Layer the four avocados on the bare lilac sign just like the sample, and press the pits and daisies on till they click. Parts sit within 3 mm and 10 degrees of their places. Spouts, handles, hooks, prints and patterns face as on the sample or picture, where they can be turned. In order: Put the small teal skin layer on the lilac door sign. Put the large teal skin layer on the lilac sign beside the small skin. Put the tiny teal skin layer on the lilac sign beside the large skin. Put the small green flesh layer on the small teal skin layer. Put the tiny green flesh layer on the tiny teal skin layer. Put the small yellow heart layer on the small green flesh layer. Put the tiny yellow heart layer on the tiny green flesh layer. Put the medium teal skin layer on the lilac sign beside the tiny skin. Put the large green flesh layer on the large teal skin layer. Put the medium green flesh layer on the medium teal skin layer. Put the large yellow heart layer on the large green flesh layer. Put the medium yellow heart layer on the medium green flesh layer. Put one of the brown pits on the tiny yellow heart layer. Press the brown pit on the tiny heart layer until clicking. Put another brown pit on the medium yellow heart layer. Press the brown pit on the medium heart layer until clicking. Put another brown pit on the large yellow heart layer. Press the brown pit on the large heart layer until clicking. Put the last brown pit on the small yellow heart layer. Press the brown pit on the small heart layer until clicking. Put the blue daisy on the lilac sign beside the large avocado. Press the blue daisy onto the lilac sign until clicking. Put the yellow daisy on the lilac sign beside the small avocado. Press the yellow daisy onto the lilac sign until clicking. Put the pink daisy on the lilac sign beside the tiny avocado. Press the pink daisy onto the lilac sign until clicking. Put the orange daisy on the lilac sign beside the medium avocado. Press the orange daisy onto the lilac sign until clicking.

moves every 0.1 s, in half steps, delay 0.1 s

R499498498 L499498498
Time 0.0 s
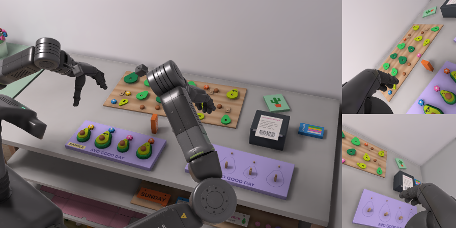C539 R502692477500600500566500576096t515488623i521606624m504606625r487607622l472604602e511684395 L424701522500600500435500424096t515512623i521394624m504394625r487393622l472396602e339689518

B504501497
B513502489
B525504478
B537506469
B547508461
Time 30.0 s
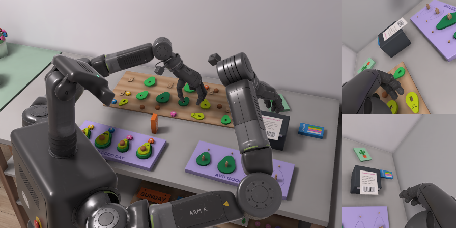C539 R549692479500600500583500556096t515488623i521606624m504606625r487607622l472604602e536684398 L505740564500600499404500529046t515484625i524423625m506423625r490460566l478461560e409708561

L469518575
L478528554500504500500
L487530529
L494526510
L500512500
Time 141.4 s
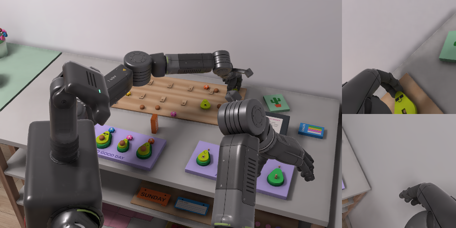C539 R549679410500600500598500521096t515488623i521606624m504606625r487607622l472604602e507672340 L550755591500600500451500413057t515490625i524417625m506420625r491459558l479459552e460699553

hold
hold
L499476496r500499499
L499454496e502478499
L498424492e500464500
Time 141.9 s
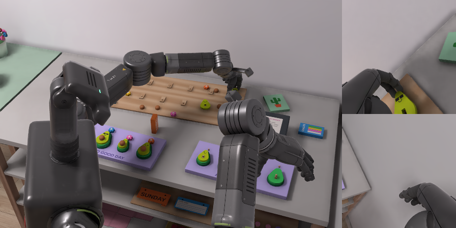C539 R549679410500600500598500521096t515488623i521606624m504606625r487607622l472604602e508672340 L550753591500600500451500413057t515490625i524417625m506420625r490458556l478459551e460698553

L495408483e496460501
L489408455e489462505
L483424426500498500500e481466507
L481452402500496500500
L479478388
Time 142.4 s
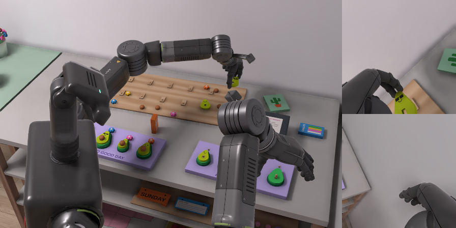C539 R549679410500600500598500521096t515488623i521606624m504606625r487607622l472604602e507672340 L548733580500600500452501412057t515490625i524417625m506420625r490458556l478459551e457689555

L477494382499496502500
L477496382498496501500
L479498381500496500500e510492493
L477500380500496500500e518488489
L477498382e528486482
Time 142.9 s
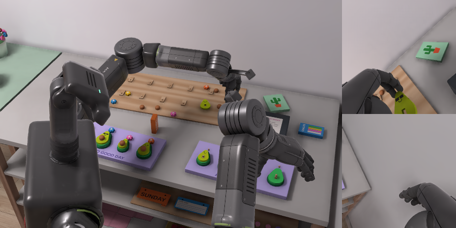C539 R549679410500600500598500520096t515488623i521606624m504606625r487607622l472604602e508672340 L543732552501600501455501411057t515490625i524417625m506420625r490458556l478459551e455687555

L477498382499496502500e533492478
L479498381498496501500e540490472
L477502380498496501500e543492469
L478498384500496500500
L478498384e552480454
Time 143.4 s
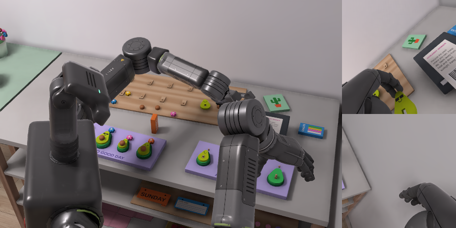C539 R549679410500600500598500521096t515488623i521606624m504606625r487607622l472604602e507672340 L537732522501600500458500409057t515490625i524417625m506420625r490458556l478459551e463684550

L479500388499498502500e551458444
L479500396498496501500e545440438
L482508414e536450444
L485514433500498500500t500485499r500499499e533476453
L491520459
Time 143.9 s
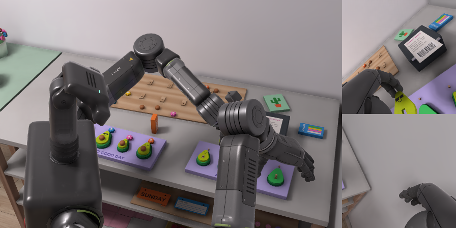C539 R549679410500600500598500521096t515488623i521606624m504606625r487607622l472604602e507672340 L532734497500600500461500408057t515490625i524417625m506420625r490458556l478459551e474674537

L494520479
L496512495
hold
hold
hold
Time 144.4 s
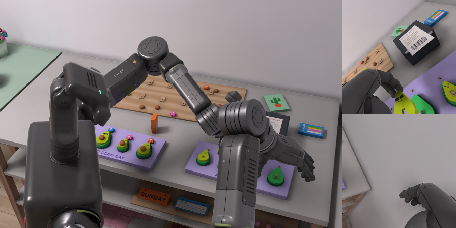C539 R549679410500600500598500521096t515488623i521606624m504606625r487607622l472604602e508672340 L531737493500600500461500408057t514490625i524417625m506420625r490457556l478459551e477675533

hold
hold
hold
L499500502
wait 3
L502510499
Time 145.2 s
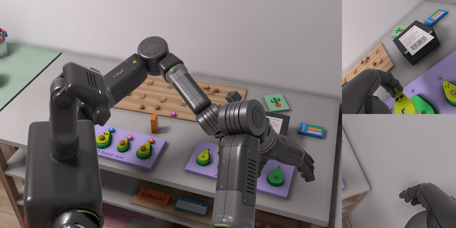C539 R549679410500600500598500521096t515488623i521606624m504606625r487607622l472604602e508672340 L531737493500600500461500408057t514490625i524417625m506420625r490457556l478459551e477675533

L505524496
L509534495500498500500
L509534495
L505530496
L502522499
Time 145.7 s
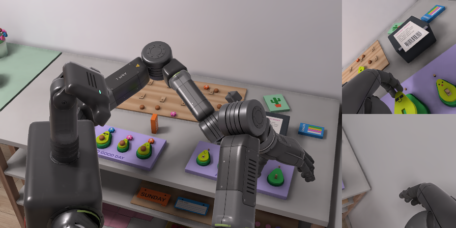C539 R549679410500600500598500520096t515488623i521606624m504606625r487607622l472604602e508672340 L533744492500600500462500408057t514490625i524417625m506420625r490457556l478459551e479679532

L500514500
L498510501
L498508501
L498508501
L498510501
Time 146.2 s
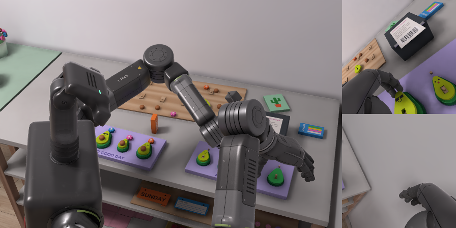C539 R549679410500600500598500521096t515488623i521606624m504606625r487607622l472604602e508672340 L534748492500600500462500408057t514490625i524417625m506420625r490457556l478459551e480681531

L498508501t501488499i499506500m500505499
L498504501t500496500i500502500m500502500
Lt500501500i500499500m500499500
Lt500501500i500499500
Lt500501500i500498500m500498500
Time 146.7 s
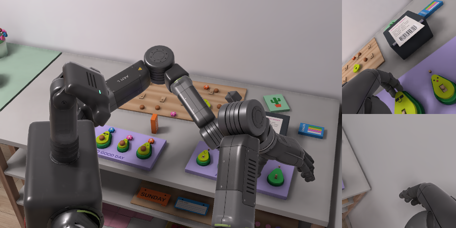C539 R549679410500600500598500521096t515488623i521606624m504606625r487607622l472604602e508672340 L534750492500600500462500408059t514492625i524416625m506419625r490457556l478459551e481682531

Lt500502500i500497500m500497500
Lt500503500i500496500m500496500
Li500498500m500496500
Lt500501500m500496500
Lm500497500r500501504l500500502
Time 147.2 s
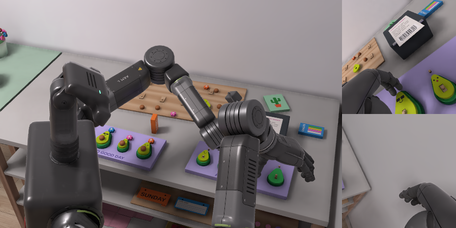C539 R549679410500600500598500521096t515488623i521606624m504606625r487607622l472604602e508672340 L534750492500600500462500408066t514495625i524412625m506414625r490457556l478459551e481682531

Ll500501503
Lt501499500r500502507l501502506
hold
Lr500500504l500500503
L497488503r500500502l500500502e498488499
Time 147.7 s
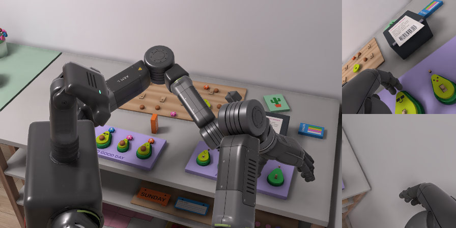C539 R549679410500600500598500521096t515488623i521606624m504606625r487607622l472604602e508672340 L534750492500600500462500408067t515494625i524412625m506412625r490459563l479461557e481682531

L497472505r500500502l500500502
L494456523500498500500
L488452553500494500500r500501501
L485458585500488500500m500501500r500501501
L482476605500486500500t500495500i500503500m500503500r500501500e443494557
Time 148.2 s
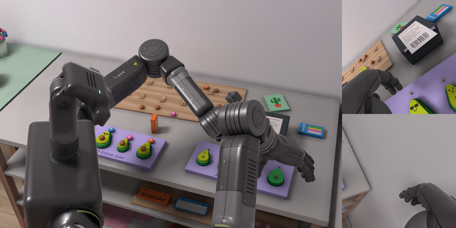C539 R549679410500600500598500520096t515488623i521606624m504606625r487607622l472604602e507672340 L533742499500600500464500407067t515494625i524412625m506412625r490460565l479460559e477678535

L482490613500486500500t500499500i500502500m500502500r500500501e438500559
L480496614500486500500t500497500i500502500m500502500e439508555
L480498614500486500500t500492500i499505500m500505500r500499498l500500499e441508548
L480500612500486500500t500500499i500501500m500501500r499500500l500501501
L480498614502486499500t500502500i500499500
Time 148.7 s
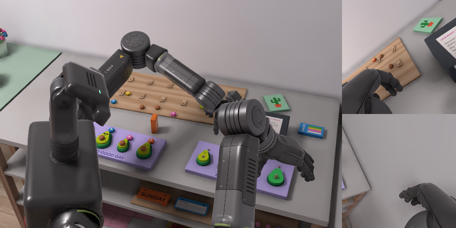C539 R549679410500600500598500521096t515488623i521606624m504606625r487607622l472604602e508672340 L528740527500600500476500403056t515488625i523417625m506417625r490460565l478460559e462678549

L480496614502486499500m500498500r500500501
L480498614500486500500e450512529
L482498613500484500500e455510523
L483500609502486499500e464506519
L481504603502486499500
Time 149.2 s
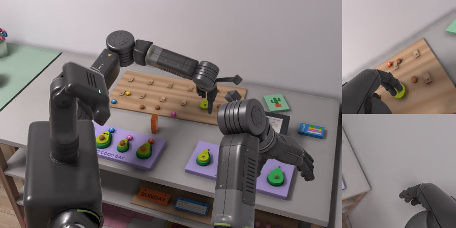C539 R549679410500600500598500521096t515488623i521606624m504606625r487607622l472604602e508672340 L524740556500600499488499401062t515492625i524415625m506415625r490460566l478461560e448682558

L483512588502488499500
L487522566502492499500
L491530542500496500500
L495528520500498500500
L498518507
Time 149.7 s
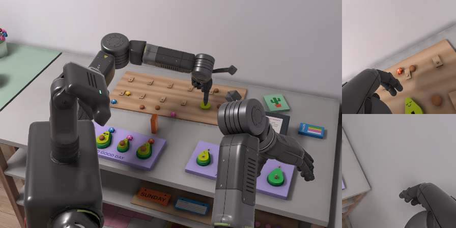C539 R549679410500600500598500521096t515488623i521606624m504606625r487607622l472604602e508672340 L521746575500600499496499400062t515492625i524415625m506415625r490460566l478461560e442685561

L499506498
L499500496
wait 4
L499496496
hold
hold
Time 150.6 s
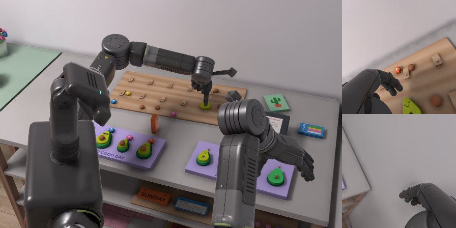C539 R549679410500600500598500521096t515488623i521606624m504606625r487607622l472604602e508672340 L522748575500600500496500400062t515492625i524415625m506415625r490460566l478461560e443687561

hold
L499508496
L496520495
L496526495
L498524499
L499520498
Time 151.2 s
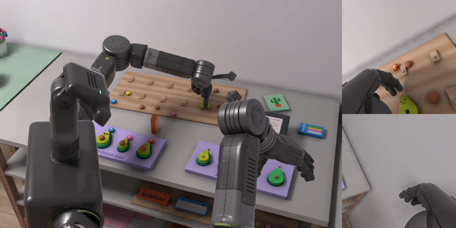C539 R549679410500600500598500521096t515488623i521606624m504606625r487607622l472604602e508672340 L521752574500600500496500400062t515492625i524415625m506415625r490460566l478461560e443688561

L499514498
L499508498
L498502499
hold
Lt500497500i500503500m500503500
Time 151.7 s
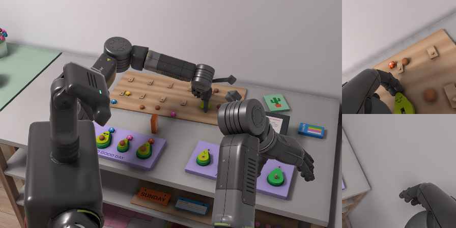C539 R549679410500600500598500521096t515488623i521606624m504606625r487607622l472604602e508672340 L521755574500600500496500400062t515492625i524415625m506415625r490460566l478461560e444689561

Lt500495500i500505500m500505500
Li500505500m500505500
Lt500496500i500505500m500505500
Lt500501500i500505500m500505500
Lt500499500i500501500m500501500
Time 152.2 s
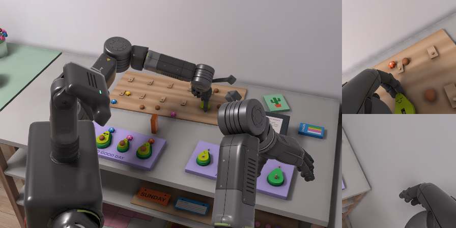C539 R549679410500600500598500521096t515488623i521606624m504606625r487607622l472604602e508672340 L521755574500600500496500400053t515488625i524420626m506421625r490460566l478461560e443689561

Lt500493499i500501499m500502499r500500499l501499499
Lt501486499i499503500m500503499r500500497l501500497
Lt501484498i499506499m500506498l501500497
Lt501486499r500500497l501500497
Lt501486498i499509499m500509498r500500497l501500497
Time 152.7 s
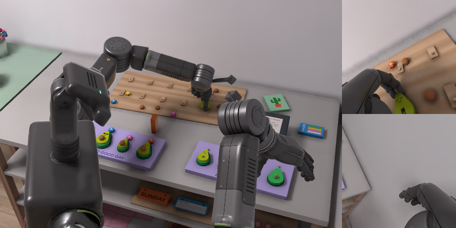C539 R549679410500600500598500521096t515488623i521606624m504606625r487607622l472604602e508672340 L521755574500600500496500400050t515486624i524420625m506421625r490460563l479461557e443689561

Lm500508499r500500497
Lr500500497l500500498
Lr500500497l500500498
L499486498
L499470498t500485498r500499498l500499498e499486498
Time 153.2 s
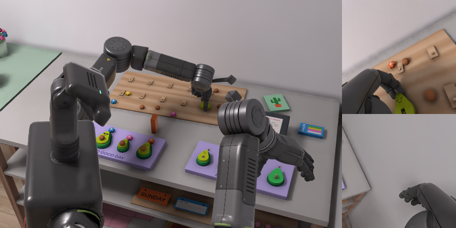C539 R549679410500600500598500521096t515488623i521606624m504606625r487607622l472604602e508672340 L521755574500600500496500400050t515486624i524421625m506422625r491460559l479461554e443689561

L499444496e493474498
L502418491502502499500
L511406474500504500500t501485498r499499499l500499499
L523414448500506500500
L537436423500508500500
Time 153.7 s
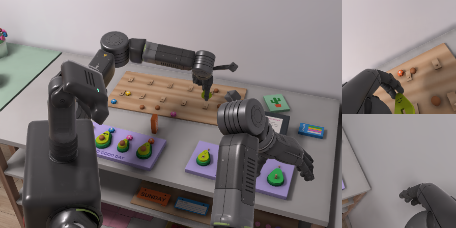C539 R549679410500600500598500520096t515488623i521606624m504606625r487607622l472604602e507672340 L523738571500600500494500400050t515486624i524421625m506422625r490459557l479459552e443684560

Re501500502 L546464404500508500500r500499499l500499499e558472469
L550486397501510502500e568478462
L551494394500510500500e568482460
L551498394500510500500e569488456
L550498397500510500500e566492452
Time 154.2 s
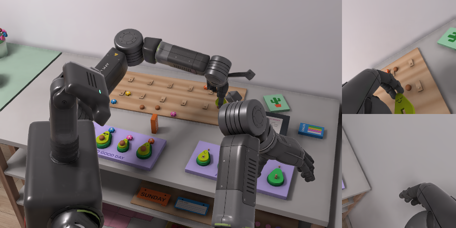C539 R549679410500600500598500520096t515488623i521606624m504606625r487607622l472604602e508672340 L535732547500600500486500401050t515486624i524421625m506422625r490458556l478458551e456678553

L549498395500512500500e568496448
L550498397499512498500e567494442
L550498397499510498500e562494439
L550496397500510500500e565498430
L549500395500510500500e562502426
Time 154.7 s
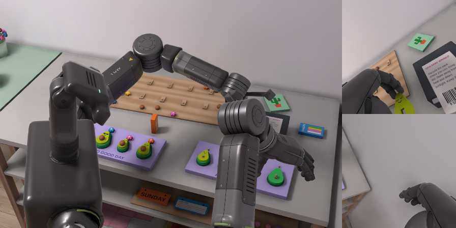C539 R549679410500600500598500521096t515488623i521606624m504606625r487607622l472604602e507671340 L548732521500600500477500403050t515486624i524421625m506422625r490458556l478458551e472675539

L552496396498512499500e557502424
L550498397498512499500e554508420
L548496397500510500500e552506411
L547500400500510500500
L546500406499510498500
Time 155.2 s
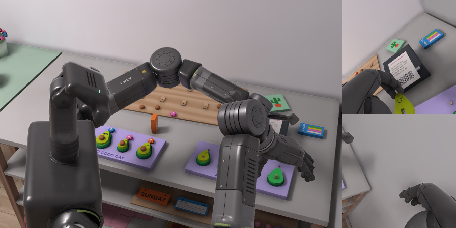C539 R549679410500600500598500520096t515488623i521606624m504606625r487607622l472604602e507672340 L560732494499600500468500405050t515486624i524421625m506422625r490458556l478458551e487676518

L541506416499510498500
L531512433
L520516455499504498500
L510520476499504498500
L504516491
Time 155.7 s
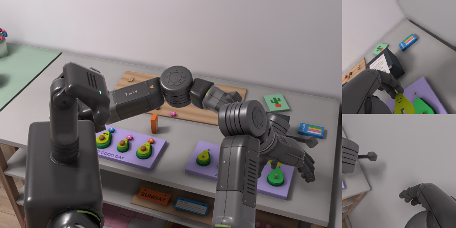C539 R549679410500600500598500520096t515488623i521606624m504606625r487607622l472604602e507672340 L569735476500600500462500407050t515486624i524421625m506422625r490458556l478458551e494681500

Lt502485498r500499500
hold
hold
hold
hold
L497498503
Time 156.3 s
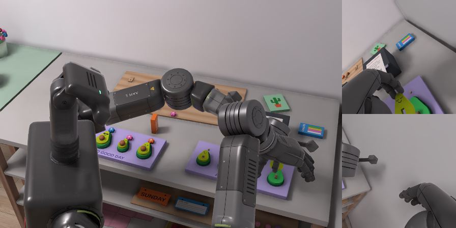C539 R549679410500600500598500521096t515488623i521606624m504606625r487607622l472604602e507672340 L570737476500600500462500408050t515486624i524421625m506422625r490457556l478458551e495682498

L495498505
hold
hold
hold
L501512502
L504526499
